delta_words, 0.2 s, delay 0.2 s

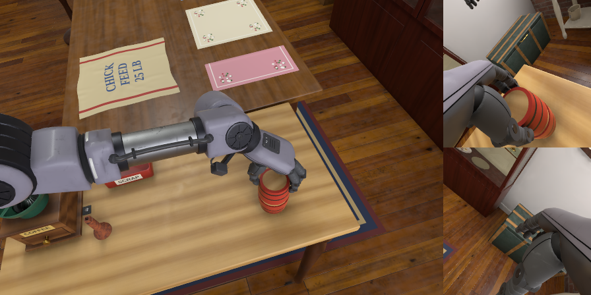R 408 448 196, 0 100 0, 94 0 34, 96, tips 15 -12 123, 26 105 124, 5 106 125, -16 106 122, -40 102 103. L 54 565 301, 0 100 0, -98 0 17, 60, tips 14 -11 124, 24 -86 125, 5 -86 125, -12 -42 56, -28 -39 51. Base. Camera 664, -9 81 58, 99 11 0

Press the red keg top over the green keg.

R right 0 L down 16 tipaway 0 close 14t503468494i499517499m500517497r500500500l500500501
